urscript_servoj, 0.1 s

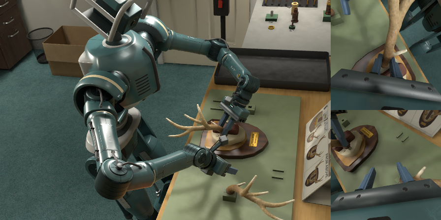R joints 80 62 -107 120 -116 27 10, 431 -134 107, 37 58 -73, 84 -54 -1, 60. L joints 62 31 -73 94 -80 86 -72, 379 49 111, -42 -38 -82, -74 66 8, 21. Torso joints 426. Base. Camera 629 -1127 1118, -30 75 -60, 95 30 -10
servoj([1.3908, 1.0840, -1.8744, 2.1024, -2.0159, 0.4683, 0.1753]) # right
rq_move(116) # right
servoj([1.0792, 0.5495, -1.2791, 1.6411, -1.3879, 1.5043, -1.2612]) # left
rq_move(206) # left
set_torso([0.426])
set_base([0.000, 0.000, 0.0000])

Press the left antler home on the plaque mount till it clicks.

servoj([1.0681, 0.5505, -1.2828, 1.6357, -1.3935, 1.4966, -1.2719]) # left
rq_move(255) # left
set_base([0.000, 0.000, -0.0001])
